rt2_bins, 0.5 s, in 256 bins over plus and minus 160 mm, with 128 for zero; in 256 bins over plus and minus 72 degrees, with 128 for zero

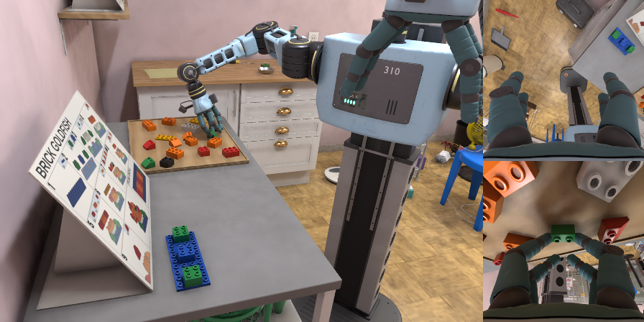R 93 -528 36, -21 38 -90, -87 -49 0, 26, tips 19 -21 131, 19 21 131, -19 13 129, -19 -13 129. L 558 164 405, 0 0 -100, 0 -100 0, 112, tips 19 66 131, 19 -66 131, -19 -66 131, -19 66 131. Base. Camera 997 248 511, -72 -52 -45, -60 80 4

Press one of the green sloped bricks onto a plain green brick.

0 135 133 148 128 128 127 231 128 136 125 128 119 122 128 120 124 128 136 123 128 128 128 128 128 128 0 128 128 128 128 128 128 128 128 128 128 128 128 128 128 128
